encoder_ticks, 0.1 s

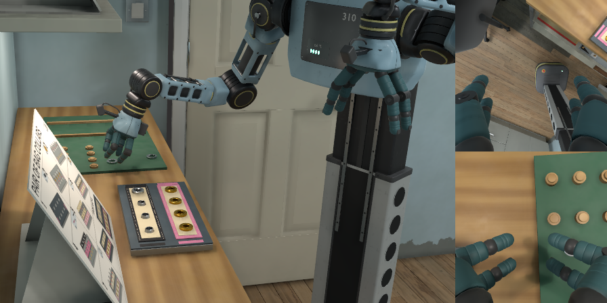R joints -12 26 18 109 20 -80 114, 428 -457 907, 36 -20 -91, -52 -86 -2, 38, tips 19 -27 112, 19 27 111, -19 27 111, -19 -27 112. L joints 126 65 -110 109 108 -98 133, 431 289 1209, 0 0 -100, 0 -100 0, 112, tips 19 66 131, 19 -66 131, -19 -66 131, -19 66 131. Torso joints 816. Base. Camera 1326 813 1494, -68 -65 -34, -70 71 5
1916,2345,2247,3290,2272,1134,3350,38,19,-27,112,19,27,111,-19,27,111,-19,-27,112,3484,2784,798,3284,3282,936,3556,112,19,66,131,19,-66,131,-19,-66,131,-19,66,131,816,0,0,2048

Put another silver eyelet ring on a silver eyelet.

1900,2351,2323,3239,2273,1155,3361,38,19,-27,112,19,28,111,-19,27,111,-19,-27,112,3484,2784,797,3284,3281,937,3556,112,19,66,131,19,-66,131,-19,-66,131,-19,66,131,817,0,0,2048
